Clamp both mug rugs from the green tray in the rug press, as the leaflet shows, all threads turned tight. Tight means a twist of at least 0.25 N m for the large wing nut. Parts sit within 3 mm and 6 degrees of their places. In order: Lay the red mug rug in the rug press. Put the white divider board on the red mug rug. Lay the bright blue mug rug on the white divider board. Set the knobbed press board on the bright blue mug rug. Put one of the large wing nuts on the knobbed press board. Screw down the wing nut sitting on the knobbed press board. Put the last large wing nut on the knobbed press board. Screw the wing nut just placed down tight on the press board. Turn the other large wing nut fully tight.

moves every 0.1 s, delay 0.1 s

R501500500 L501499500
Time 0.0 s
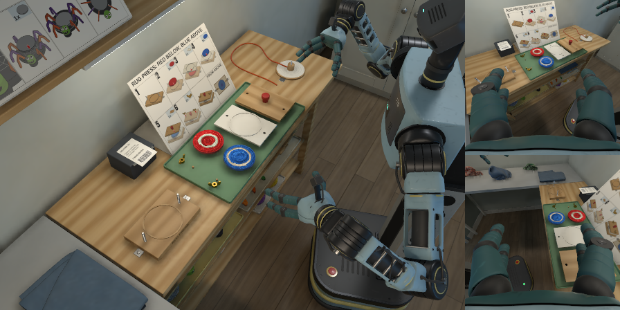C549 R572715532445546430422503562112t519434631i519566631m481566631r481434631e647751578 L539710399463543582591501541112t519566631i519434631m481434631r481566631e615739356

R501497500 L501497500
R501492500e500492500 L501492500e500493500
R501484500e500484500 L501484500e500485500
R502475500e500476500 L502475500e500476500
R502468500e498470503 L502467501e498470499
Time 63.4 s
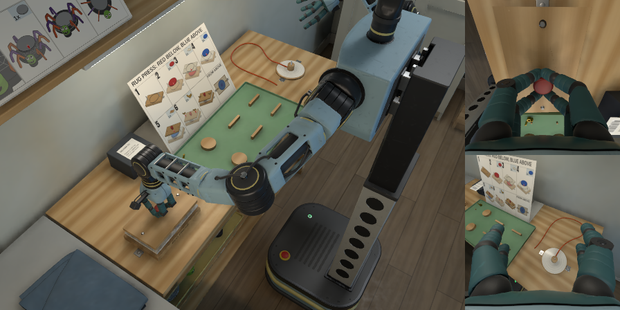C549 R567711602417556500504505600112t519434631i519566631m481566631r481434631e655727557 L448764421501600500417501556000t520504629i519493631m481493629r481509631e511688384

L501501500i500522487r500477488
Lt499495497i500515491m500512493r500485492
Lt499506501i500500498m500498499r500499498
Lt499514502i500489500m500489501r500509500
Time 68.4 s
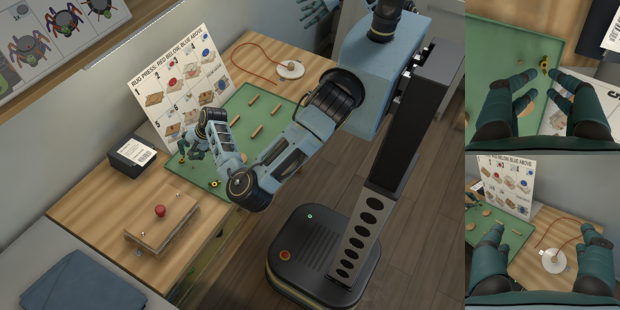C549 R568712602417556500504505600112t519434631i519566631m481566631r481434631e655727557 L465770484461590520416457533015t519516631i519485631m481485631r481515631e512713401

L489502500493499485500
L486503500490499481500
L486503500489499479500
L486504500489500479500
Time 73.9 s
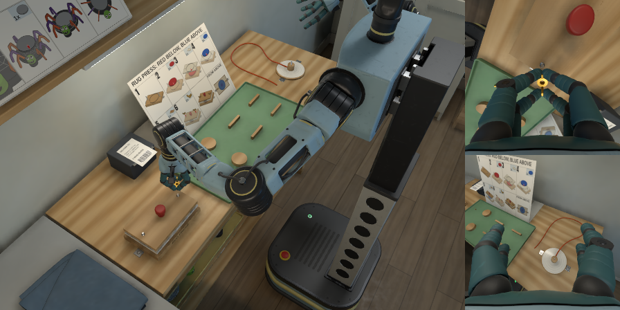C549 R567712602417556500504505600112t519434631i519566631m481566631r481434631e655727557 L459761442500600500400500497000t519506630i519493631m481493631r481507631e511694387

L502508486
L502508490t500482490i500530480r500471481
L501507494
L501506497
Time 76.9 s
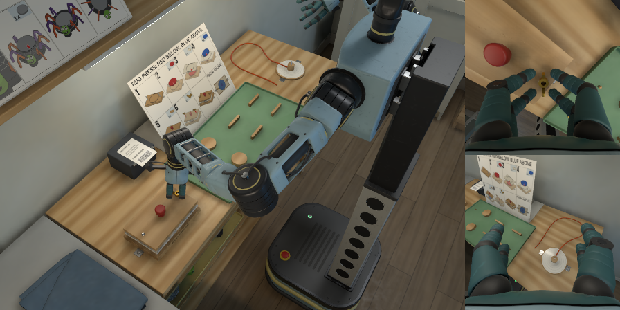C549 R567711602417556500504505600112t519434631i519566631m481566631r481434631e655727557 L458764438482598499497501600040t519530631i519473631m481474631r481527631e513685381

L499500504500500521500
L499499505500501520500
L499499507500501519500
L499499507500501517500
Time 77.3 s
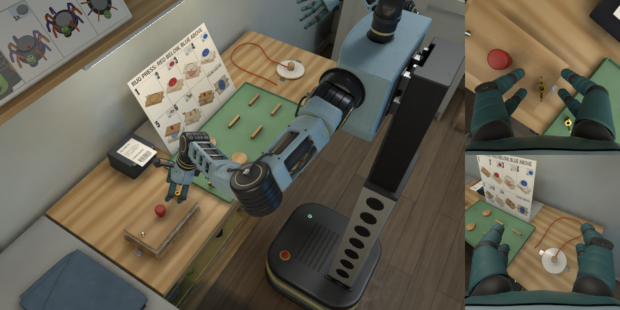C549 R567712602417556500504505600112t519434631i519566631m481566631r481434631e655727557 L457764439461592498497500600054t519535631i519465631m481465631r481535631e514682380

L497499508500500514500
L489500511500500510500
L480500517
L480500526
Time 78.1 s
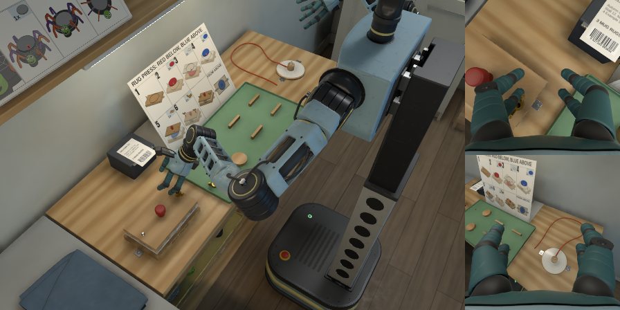C549 R567711602417556500504505600112t519434631i519566631m481566631r481434631e655727557 L451764450447585498497500600054t519535631i519465631m481459631r481535631e513696386

L535500490m500508500
L530501474m500508499
L519501465m500504499
L498501466
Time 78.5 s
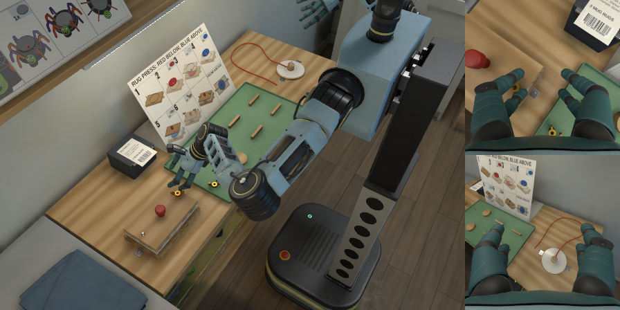C549 R568712602417556500504505600112t519434631i519566631m481566631r481434631e655727557 L460764448446584499498500600054t519535631i519465631m481469630r481535631e515688381

L481501475m500497501
L470501493m500494501
L467500510m500491502
L474500526m500492501
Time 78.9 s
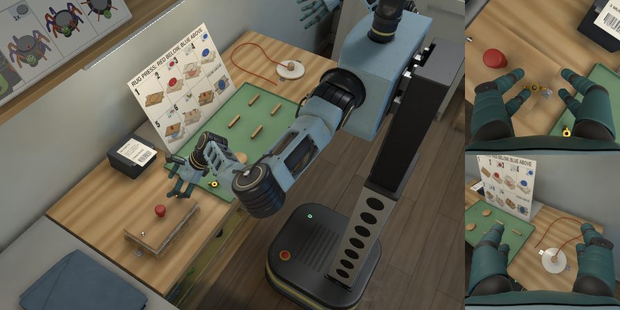C549 R568711602417556500504505600112t519434631i519566631m481566631r481434631e655727557 L455764441447585498497500600054t519535631i519465631m481469630r481535631e514687381

L486500534m500495501
L505500532
L521499523m500503500
L532499506m500506500
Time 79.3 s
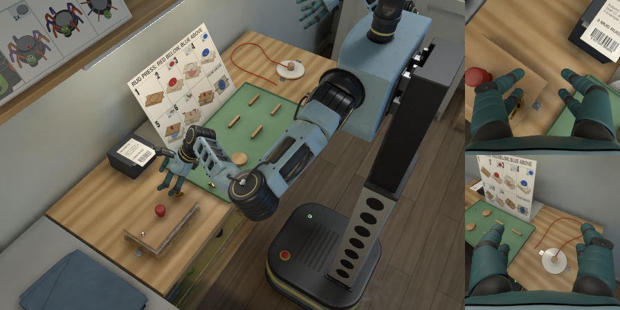C549 R567712602417556500504505600112t519434631i519566631m481566631r481434631e655727557 L451764450447585498497500600054t519535631i519465631m481457632r481535631e513697386

L536499489m500509500
L531501474m500508499
L519501465m500504499
L498501468
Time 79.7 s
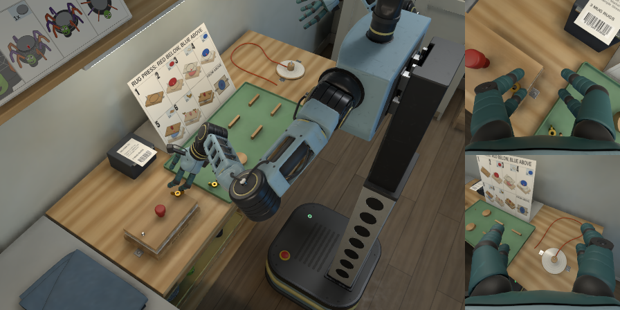C549 R568712602417556500504505600112t519434631i519566631m481566631r481434631e655727557 L460764448446584499498500600054t519535631i519465631m481468631r481535631e515688381

L483501477m500497500
L481501488m500494501
Lm500492501
Lm500492501
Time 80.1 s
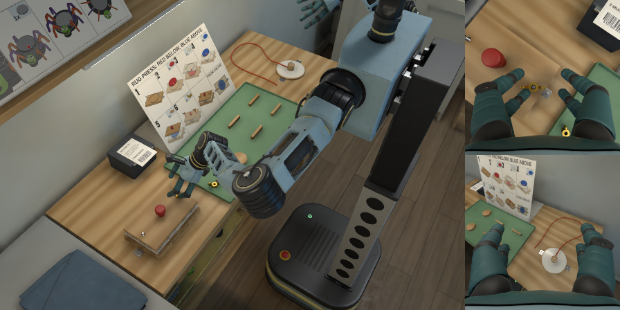C549 R568712602417556500504505600112t519434631i519566631m481566631r481434631e655727557 L456764441447585498497500600054t519535631i519465631m481469630r481535631e515684380

Lm500494501
hold
hold
L490500506
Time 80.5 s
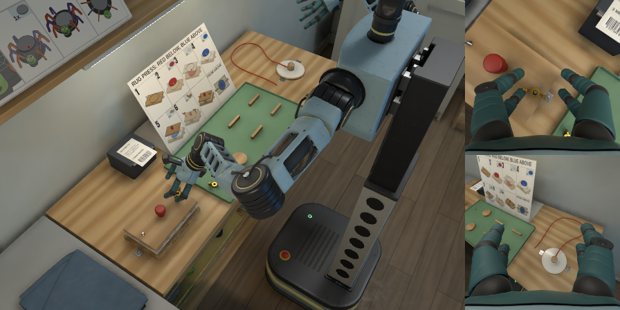C549 R567712602417556500504505600112t519434631i519566631m481566631r481434631e655727557 L456764441447585498497500600054t519535631i519465631m481462631r481535631e515685380

L481500513
L479499524m500502500
L487499532m500504500
L503499532m500506500
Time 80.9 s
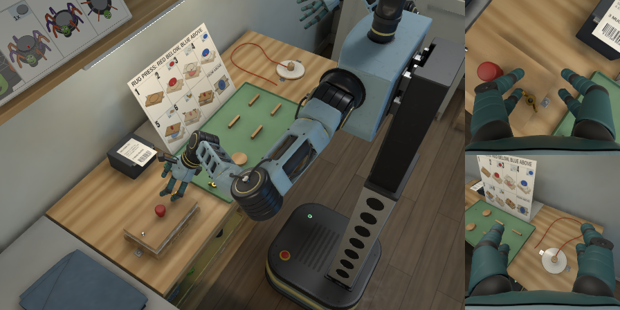C549 R568711601417556500504505600112t519434631i519566631m481566631r481434631e655727557 L451764445447585498497500600054t519535631i519465631m481459631r481535631e514694384

L518499525m500507500
L530499509m500508500
L535500493m500510499
L531501478m500511499
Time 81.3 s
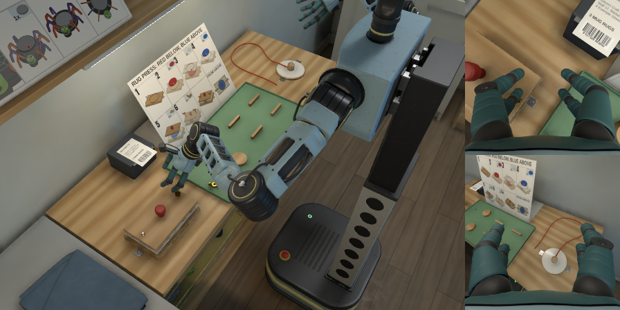C549 R567711602417556500504505600112t519434631i519566631m481566631r481434631e655727557 L454764452447585499498500600054t519535631i519465631m481461632r481535631e514696385

L522501467m500506499
L505501466
L488501471m500497500
L474501486m500494501
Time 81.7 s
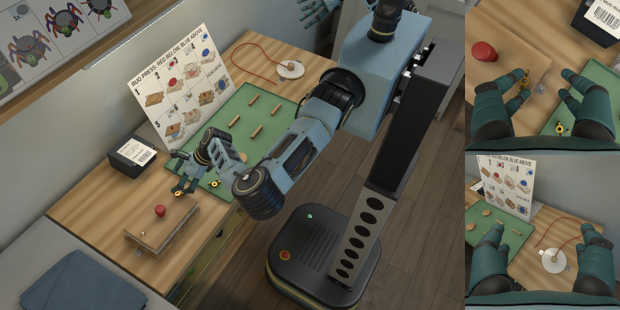C549 R568712602417556500504505600112t519434631i519566631m481566631r481434631e655727557 L460764444447584499497500600054t519535631i519465631m481474630r481535631e515684380

L468501502m500491501
L470500519m500489502
L479499530m500492501
L495500534
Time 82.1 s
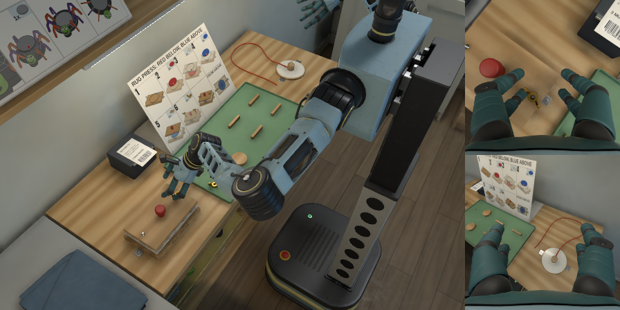C549 R568711601417556500504505600112t519434631i519566631m481566631r481434631e655727557 L451765444447585498497500600054t519535631i519465631m481463631r481535631e514693383

L511500530
L526500516m500504500
L534499501m500508500
L534500483m500510500
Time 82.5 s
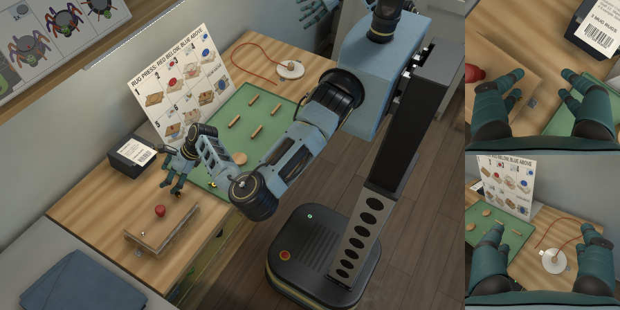C549 R567712602417556500504505600112t519434631i519566631m481566631r481434631e655727557 L453765452447585498498500600054t519535631i519465631m481458631r481535631e514697385

L529501471m500507500
L513501465m500503500
L495501467
L479501480m500496500
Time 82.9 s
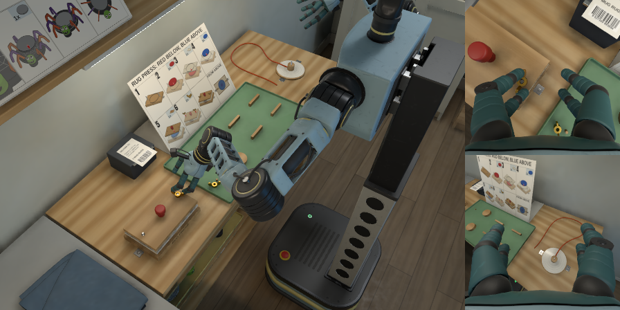C549 R568712602417556500504505600112t519434631i519566631m481566631r481434631e655727557 L461765445446584499497500600054t519535631i519465631m481471631r481535631e515686380

L469500494m500493501
L469500512m500491501
L474499525m500493501
L488499533m500496500
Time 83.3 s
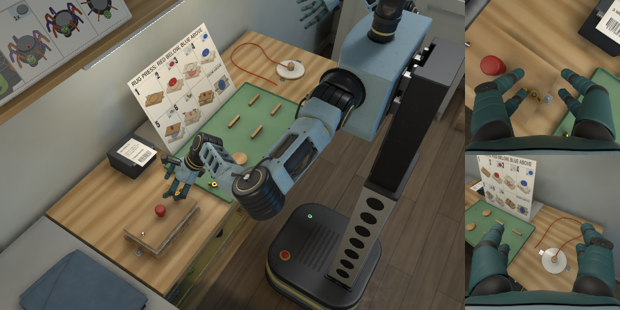C549 R568711602417556500504505600112t519434631i519566631m481566631r481434631e655727557 L452765443447585498497500600054t519535631i519465631m481464631r481535631e515692382

L503499533
L520499522m500503500
L532499509m500506500
L535499491m500510500
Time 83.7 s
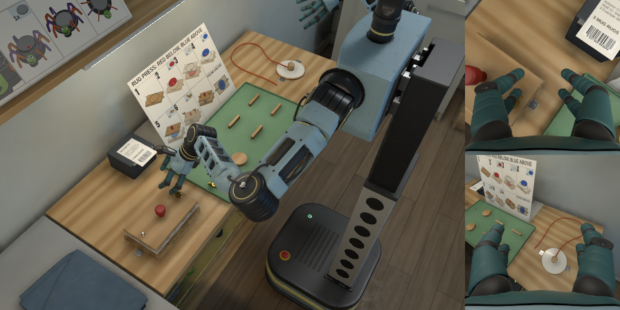C549 R567712602417556500504505600112t519434631i519566631m481566631r481434631e655727557 L452765452447585498497500600054t519535631i519465631m481456631r481535631e514698386

L533501476m500510500
L520501467m500506500
L504501465
L487501476m500497500
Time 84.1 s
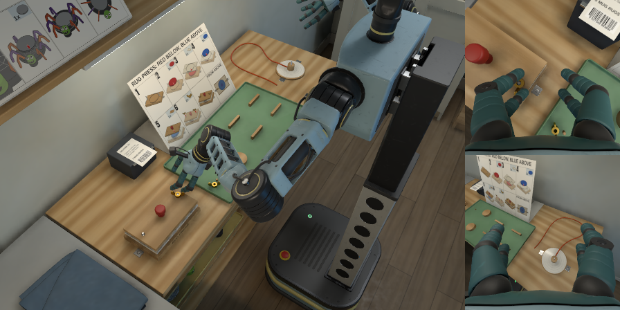C549 R568712602417556500504505600112t519434631i519566631m481566631r481434631e655727557 L461765446446584499497500600054t519535631i519465631m481471631r481535631e515687380

L476501488m500494500
L478500497m500491501
Lm500490501
Lm500493501
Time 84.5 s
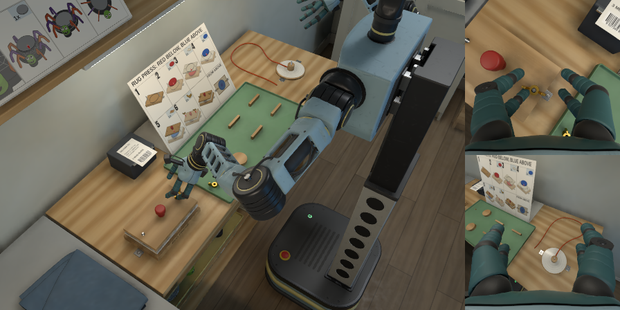C549 R568711602417556500504505600112t519434631i519566631m481566631r481434631e655727557 L455765442447585498497500600054t519535631i519465631m481467631r481535631e515687380

Lm500496500
hold
Lm500501500
L501498499
L501494499m500503500
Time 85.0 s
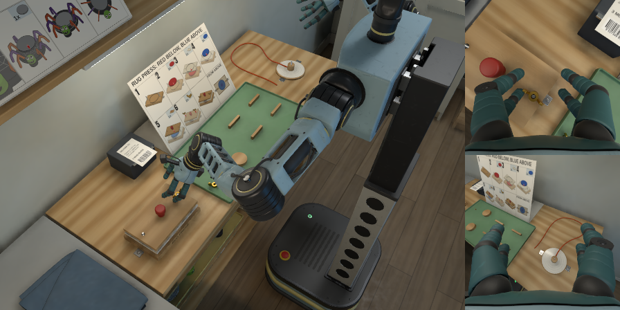C549 R567712602417556500504505600112t519434631i519566631m481566631r481434631e655727557 L454765442447585498497500600054t519535631i519465631m481461631r481535631e515687380

L503487500500500499500m500503500
L506479502501500498500m500504500
L515473505502499496500t500488500i500512500m500499500r500488500
L526470509504499493500
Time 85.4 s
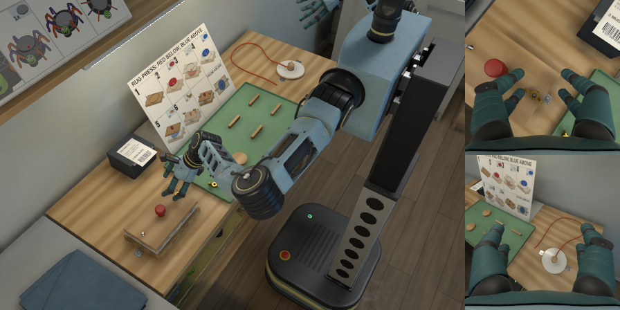C549 R567712602417556500504505600112t519434631i519566631m481566631r481434631e655727557 L455761442448585499497500600053t519535631i519465631m481463631r481535631e515683379

L538472513506498490500t500488500i500512500m500498500r500488500
L549478516508497487500t500489500i500512500r500488500
L554489517508497487500t500495499i500508498m500512499r500492498
L556502518508497488500t500496500i500504500m500505500r500496500
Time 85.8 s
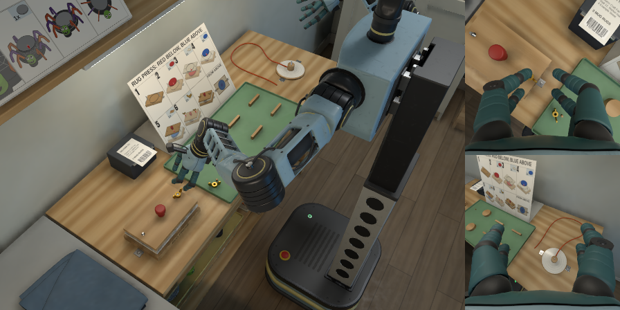C549 R567712602417556500504505600112t519434631i519566631m481566631r481434631e655727557 L466753446457590503494494600022t519519631i519480631m481462631r481520631e515672378

L555518517508497491500t500497500i500503500m500512500r500497500
L553532517507496494500m500512500
L549540515506496497500m500512500
L545541514505497498500t500498499i500502499r500498499
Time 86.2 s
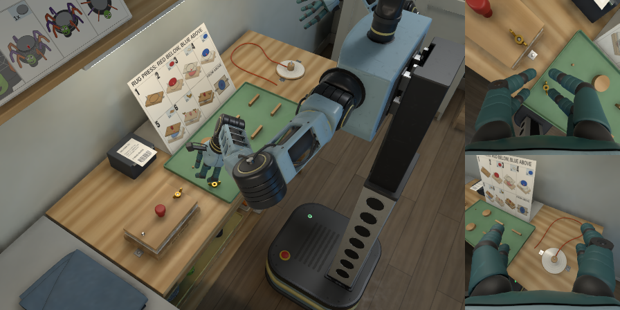C549 R567712602417556500504505600112t519434631i519566631m481566631r481434631e655727557 L483759452465593509490487599015t519516631i519484631m481475631r481516631e515677378

L537535511504498499500t500491497i500514495m500511496r500486495
L528526509503498500500t500501500i500500501m500504500r500500501
L518517506502499500500t500503501i500497501m500503500r500503501
L510509503m500500502
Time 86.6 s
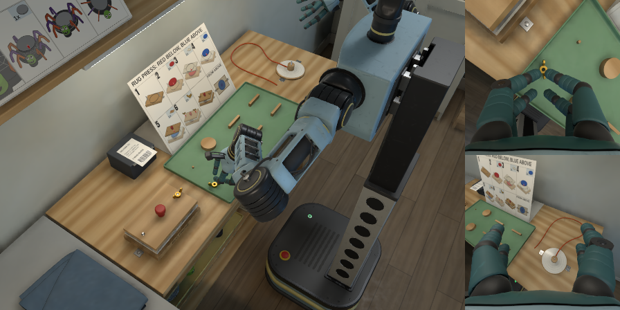C549 R567711602417556500504505600112t519434631i519566631m481566631r481434631e655727557 L494769455465593512487483598007t519512630i519489630m481484630r481511630e517689379

Lm500500501
hold
hold
hold
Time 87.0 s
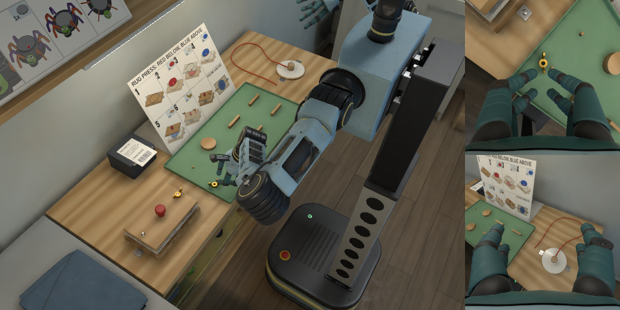C549 R567712602417556500504505600112t519434631i519566631m481566631r481434631e655727557 L496771456465593512487482598015t519515631i519485631m481484631r481515631e518690379

L499500499499500498500
L496500500498500495500
L491501500497500491500
L486502501495499486500
L482502502494499483500
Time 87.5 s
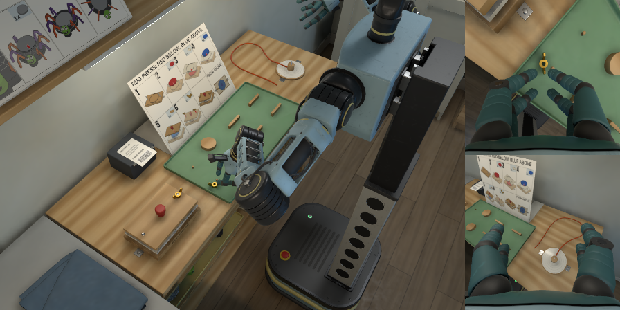C549 R568712602417556500504505600112t519434631i519566631m481566631r481434631e655727557 L494771456471595510486485598015t519515631i519485631m481484631r481515631e517691380

L481502503493500480500
L482503503494500481500
L485504503495500483500
L489508502496500488500
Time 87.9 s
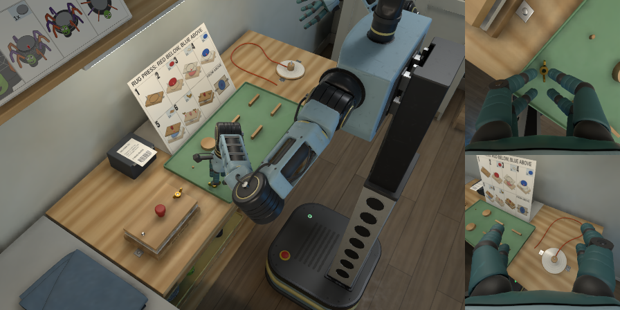C549 R567712602417556500504505600112t519434631i519566631m481566631r481434631e655727557 L489773457491600503483496599015t519516631i519484631m481484631r481516631e515698385

L494511501498500492500
L498513500
L499514500
L500511500
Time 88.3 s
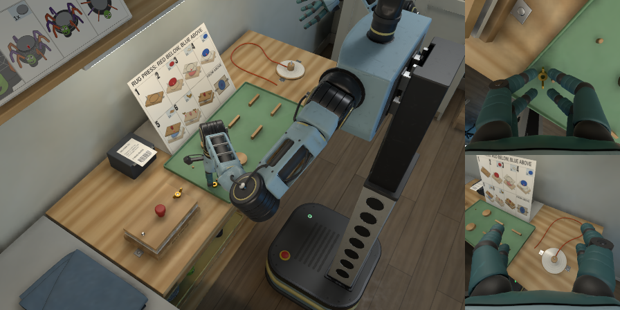C549 R567712602417556500504505600112t519434631i519566631m481566631r481434631e655727557 L487776457500600500483500599015t519516631i519484631m481484631r481516631e514702388

L500509500
hold
hold
hold
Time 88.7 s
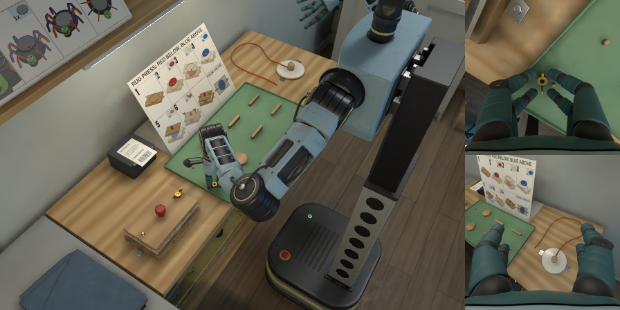C549 R568712602417556500504505600112t519434631i519566631m481566631r481434631e655727557 L486779457500600500483500599015t519516631i519485631m481484631r481516631e515703389

Lt500496500i500504500m500505500r500495500
hold
Lt500495500m500505500
L501500499t500495500i500504500m500505500r500495500
Lt500495500i500504500m500505500r500495500
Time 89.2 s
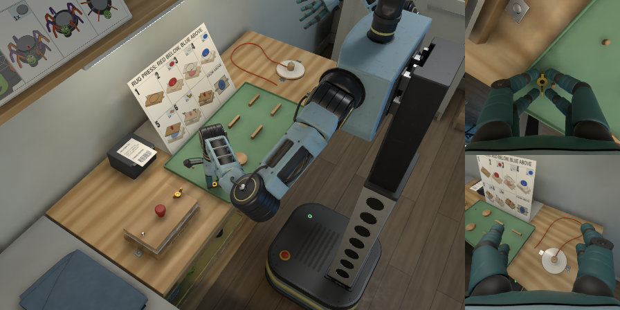C549 R567712602417556500504505600112t519434631i519566631m481566631r481434631e655727557 L486779457500600500483500599006t519511631i519488631m481489631r481511631e515704389

Lt500495500i500504500m500505500r500495500
Lt500499500i500504500m500501500r500501500
Lt500494497i500510496m500512495r500489495
Lt500486492i500521488m500523487r500477487
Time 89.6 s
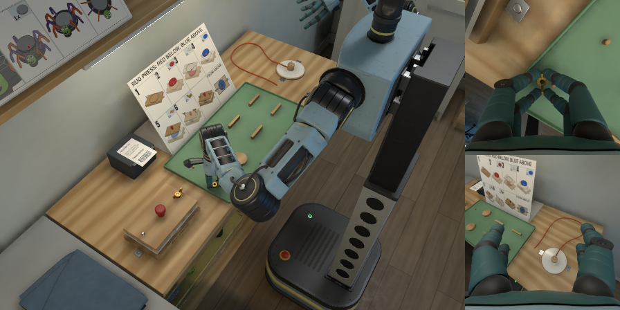C549 R568712602417556500504505600112t519434631i519566631m481566631r481434631e655727557 L487779457500600500483500599001t519508631i519491631m481491632r481509632e515703389

Lt500480488i500529481m500530480r500469480
Li500528482
Lr500471481
Lt500482490
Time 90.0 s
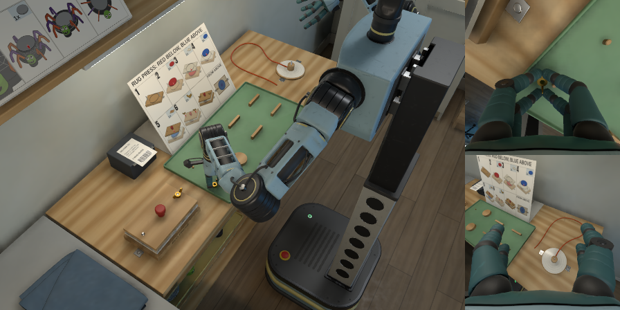C549 R567712602417556500504505600112t519434631i519566631m481566631r481434631e655727557 L487779457500600500483500599000t519506630i519492630m481493631r481507631e515703389

L501498500
L501495500
L499490498500499501500
L497484496500496502500
L493476492502491505500
L488469487504484508500
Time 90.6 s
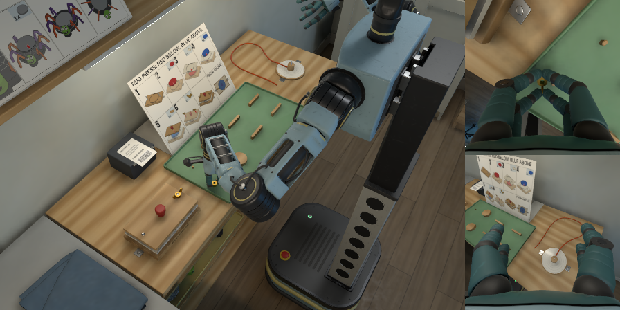C549 R567712602417556500504505600112t519434631i519566631m481566631r481434631e655727557 L486776457499600500481499598000t519506630i519492630m481493631r481507631e514701387

L482464481506477512500
L476461476507471515500
L473460473508467517500
L471461471509464517500
